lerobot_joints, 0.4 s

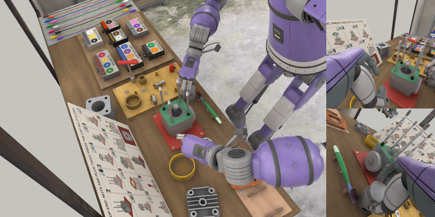R joints 13 43 -30 133 20 -51 9, 354 -98 49, 20 8 -98, 75 63 20, 48, tips 15 13 124, 24 76 125, 6 77 125, -10 40 61. L joints 69 60 -60 90 124 -51 -26, 478 170 154, -29 -56 -78, -78 61 -15, 16, tips 17 -25 107, 17 -69 107, 6 -44 74, -10 -41 66. Torso joints 466. Base. Camera 678 537 891, -18 -57 -80, -89 43 -11
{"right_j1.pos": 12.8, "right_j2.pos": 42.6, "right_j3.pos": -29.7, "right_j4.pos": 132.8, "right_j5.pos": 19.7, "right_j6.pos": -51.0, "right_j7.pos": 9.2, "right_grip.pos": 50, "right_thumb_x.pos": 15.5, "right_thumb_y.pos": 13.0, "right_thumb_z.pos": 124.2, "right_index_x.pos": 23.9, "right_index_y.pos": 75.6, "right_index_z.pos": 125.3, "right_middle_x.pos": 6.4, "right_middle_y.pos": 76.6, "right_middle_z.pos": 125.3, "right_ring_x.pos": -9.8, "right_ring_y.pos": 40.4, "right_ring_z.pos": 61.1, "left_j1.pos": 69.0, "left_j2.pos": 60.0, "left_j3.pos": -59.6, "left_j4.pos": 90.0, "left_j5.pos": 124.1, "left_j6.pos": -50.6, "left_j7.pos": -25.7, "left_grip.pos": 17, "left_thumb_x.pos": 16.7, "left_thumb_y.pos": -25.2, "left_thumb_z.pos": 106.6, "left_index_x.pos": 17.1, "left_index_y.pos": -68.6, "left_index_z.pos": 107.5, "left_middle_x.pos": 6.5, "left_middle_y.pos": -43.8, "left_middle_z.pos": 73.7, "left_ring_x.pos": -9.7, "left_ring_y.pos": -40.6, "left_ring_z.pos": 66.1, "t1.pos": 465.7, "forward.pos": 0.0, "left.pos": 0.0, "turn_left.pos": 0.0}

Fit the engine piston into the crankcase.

{"right_j1.pos": 14.1, "right_j2.pos": 43.4, "right_j3.pos": -28.7, "right_j4.pos": 136.1, "right_j5.pos": 21.1, "right_j6.pos": -54.7, "right_j7.pos": 10.2, "right_grip.pos": 35, "right_thumb_x.pos": 17.1, "right_thumb_y.pos": 35.6, "right_thumb_z.pos": 120.1, "right_index_x.pos": 22.7, "right_index_y.pos": 64.3, "right_index_z.pos": 123.1, "right_middle_x.pos": 6.1, "right_middle_y.pos": 64.7, "right_middle_z.pos": 122.2, "right_ring_x.pos": -9.8, "right_ring_y.pos": 40.4, "right_ring_z.pos": 58.6, "left_j1.pos": 69.0, "left_j2.pos": 60.0, "left_j3.pos": -59.6, "left_j4.pos": 90.0, "left_j5.pos": 124.2, "left_j6.pos": -50.6, "left_j7.pos": -25.7, "left_grip.pos": 17, "left_thumb_x.pos": 16.8, "left_thumb_y.pos": -25.0, "left_thumb_z.pos": 106.6, "left_index_x.pos": 17.3, "left_index_y.pos": -68.9, "left_index_z.pos": 107.3, "left_middle_x.pos": 6.5, "left_middle_y.pos": -44.0, "left_middle_z.pos": 73.2, "left_ring_x.pos": -10.5, "left_ring_y.pos": -40.6, "left_ring_z.pos": 66.8, "t1.pos": 465.8, "forward.pos": 0.0, "left.pos": 0.2, "turn_left.pos": 0.0}
